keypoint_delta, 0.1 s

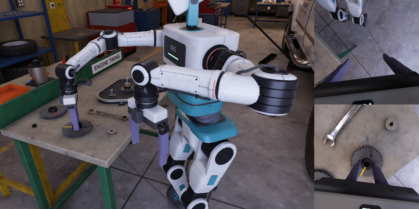R -377 576 879, 0 100 0, 25 0 -97, 42. L -33 468 566, 0 100 -1, 64 0 -77, 128. Base. Camera 605, -1 47 88, 100 1 0

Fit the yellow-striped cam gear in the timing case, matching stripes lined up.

R500472501502500490496500509 L500500500
